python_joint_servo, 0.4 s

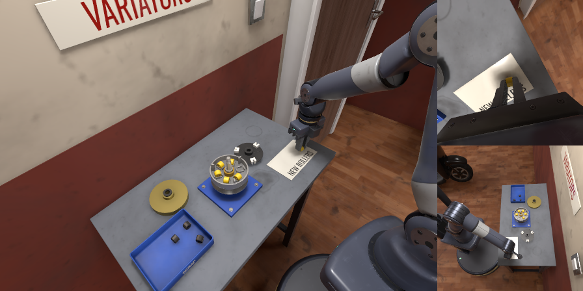R joints 8 34 96 0 50 -6, 476 -60 27, 0 0 -100, -4 -100 0, 14. Torso joints 467. Camera 108 459 631, 63 -32 -71, -51 -86 -6
arm.servo_j([0.144, 0.601, 1.670, 0.000, 0.867, -0.099])
arm.gripper.move(0.014)
torso.move(0.467)

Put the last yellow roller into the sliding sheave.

arm.servo_j([0.121, 0.532, 1.650, 0.022, 0.958, 0.050])
arm.gripper.move(0.000)
